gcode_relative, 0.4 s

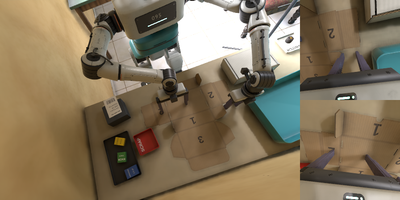R 492 -74 16, 18 -1 -98, 8 100 0, 128. L 609 199 21, -1 -14 -99, 8 99 -14, 47. Base. Camera 753 -166 846, -39 -2 -92, 35 92 -17

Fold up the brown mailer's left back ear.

T1 G91 G1 X0.0 Y0.0 Z0.0 A0.0 B0.0 C0.0 S127.9
T2 G91 G1 X-3.5 Y-17.1 Z18.2 A-12.2 B0.8 C0.0 S47.7
